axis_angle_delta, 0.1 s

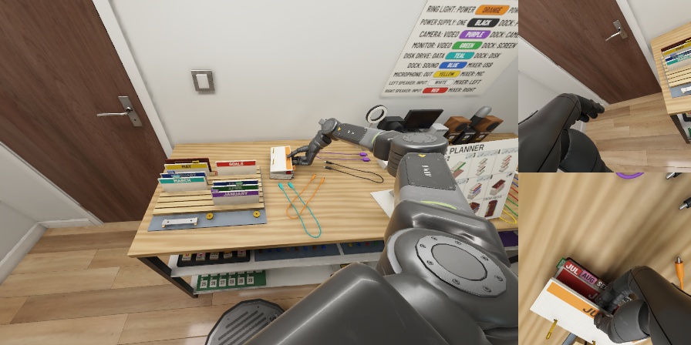R 534 -478 60, 53 78 -35, -20 -29 -94, 0, tips 15 40 124, 23 54 125, 7 54 125, -11 43 56, -22 42 51. L 271 340 477, 0 0 -100, -100 0 0, 96, tips 15 12 123, 21 -106 124, 4 -106 125, -13 -107 122, -28 -104 102. Base. Head -30 44. Camera 75 -42 582, 61 -36 -71, -50 -87 1

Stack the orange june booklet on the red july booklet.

right position: 0.1 0.1 0.0; rotation: -0.59 0.80 0.09 0.3; thumb: 0.2 1.6 -0.6; index: -0.1 -0.8 -0.3; middle: -0.1 -0.7 -0.3; ring: 0.0 0.0 0.0; little: 0.0 0.0 0.0
left position: 0.0 0.0 0.0
base: 0.0 0.0 0.0
